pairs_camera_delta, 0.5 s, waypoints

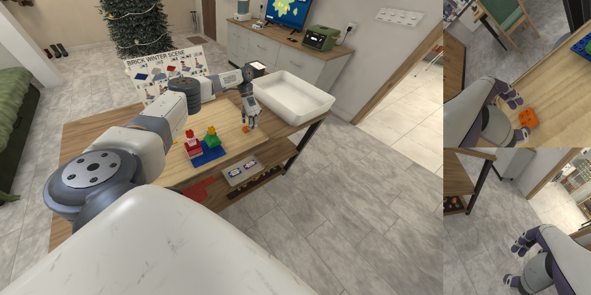R 599 254 276, 0 62 78, 50 -68 54, 38, tips 15 20 125, 24 73 126, 6 74 125, -10 40 66, -21 39 60. L 128 -117 744, 0 62 78, -45 -70 56, 38, tips 15 -20 124, 24 -73 126, 7 -73 125, -10 -40 66, -21 -40 59. Base. Head 40 52. Camera 1363, 0 -62 -78

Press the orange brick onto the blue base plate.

R: position x=+0 y=+0 z=+0 grip=+1 thumb thumb_x=+0 thumb_y=+0 thumb_z=+0 ring ring_x=+0 ring_y=+0 ring_z=+0 little little_x=+0 little_y=+0 little_z=+0 | L: position x=+0 y=+14 z=+18 rotation rx=+0.1 ry=+0.0 rz=+0.0 grip=-1 thumb thumb_x=+0 thumb_y=+0 thumb_z=+0 index index_x=+0 index_y=+0 index_z=+0 middle middle_x=+0 middle_y=+0 middle_z=+0 ring ring_x=+0 ring_y=+0 ring_z=+0 little little_x=-1 little_y=+0 little_z=+0 | base forward=+0 left=+0 turn_left=+0.0
